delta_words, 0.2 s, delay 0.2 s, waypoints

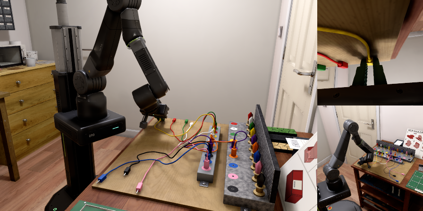R 11 383 1033, 29 64 71, -92 0 38, 11. Camera 407, 0 30 95, 100 0 0

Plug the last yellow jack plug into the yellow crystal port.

R right 2 up 5 near 3 tipaway 0 close 11
